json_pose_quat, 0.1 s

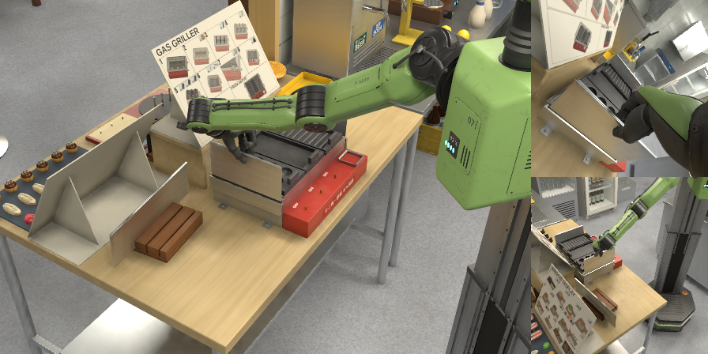R 328 -610 1021, -25 14 -96, -75 -65 10, 0, tips 14 40 124, 23 52 126, 6 53 125, -10 43 56. Base. Camera 697 746 2008, -24 -76 -60, -95 30 0
{"arm": {"position": [0.328, -0.610, 1.021], "rotation": [0.012, -0.898, 0.417, 0.142], "gripper": 0.000, "thumb": [0.014, 0.040, 0.124], "index": [0.023, 0.052, 0.126], "middle": [0.006, 0.053, 0.125], "ring": [-0.010, 0.043, 0.056]}, "base": [0.000, 0.000, 0.000]}

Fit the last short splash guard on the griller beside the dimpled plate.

{"arm": {"position": [0.322, -0.616, 1.020], "rotation": [0.012, -0.897, 0.417, 0.147], "thumb": [0.016, 0.060, 0.116], "index": [0.020, 0.040, 0.121], "middle": [0.005, 0.044, 0.120], "ring": [-0.010, 0.042, 0.057]}, "base": [0.000, 0.000, 0.001]}
